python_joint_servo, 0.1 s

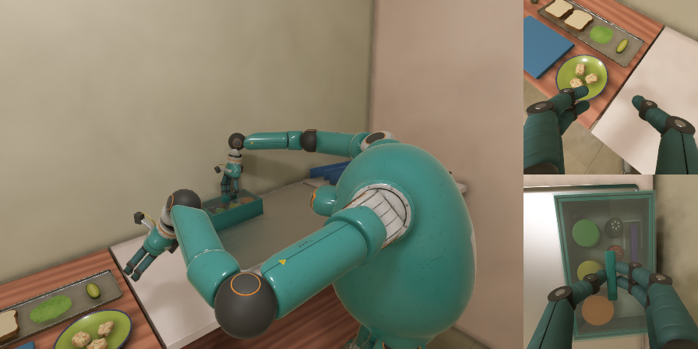R joints 77 54 -58 64 -93 80 -122, 615 -283 103, 18 16 -97, 82 -56 6, 7, tips 0 -12 144, 12 13 145, -12 13 145. L joints 56 79 -37 114 -117 71 -41, 544 329 195, 64 -1 -77, -1 -100 1, 60, tips 0 39 146, 12 -39 147, -12 -38 147. Torso joints 486. Base. Camera -19 896 689, 35 -87 -35, -93 -35 -6
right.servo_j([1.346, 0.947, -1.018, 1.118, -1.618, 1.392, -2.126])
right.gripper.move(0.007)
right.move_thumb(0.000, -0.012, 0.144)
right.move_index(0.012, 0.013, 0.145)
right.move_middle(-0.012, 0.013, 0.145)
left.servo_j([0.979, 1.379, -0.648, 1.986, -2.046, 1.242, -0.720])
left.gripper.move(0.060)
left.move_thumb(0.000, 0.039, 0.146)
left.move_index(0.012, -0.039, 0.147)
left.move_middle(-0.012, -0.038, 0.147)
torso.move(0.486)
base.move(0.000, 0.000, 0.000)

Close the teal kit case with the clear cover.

right.servo_j([1.332, 0.942, -1.024, 1.116, -1.624, 1.381, -2.130])
right.gripper.move(0.000)
right.move_thumb(0.000, 0.013, 0.130)
right.move_index(0.012, -0.008, 0.136)
right.move_middle(-0.012, -0.009, 0.136)
left.servo_j([0.988, 1.380, -0.644, 1.986, -2.044, 1.248, -0.720])
left.gripper.move(0.061)
left.move_thumb(0.000, 0.040, 0.146)
left.move_index(0.012, -0.038, 0.147)
torso.move(0.484)
